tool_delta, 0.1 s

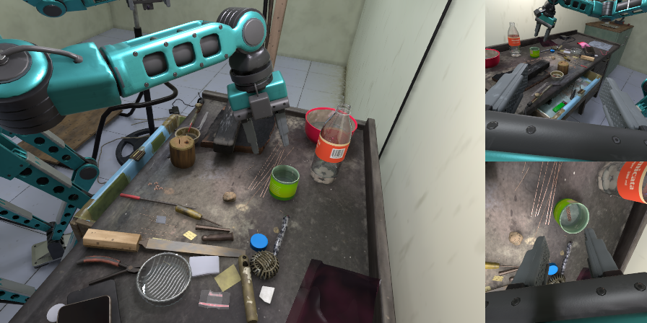R 73 332 475, 32 95 0, 94 -32 8, 47. L -259 219 988, 34 7 -94, -94 7 -34, 94. Camera 466, 4 63 78, 100 -7 0

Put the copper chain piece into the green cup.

R502492494499500500540 L500500500
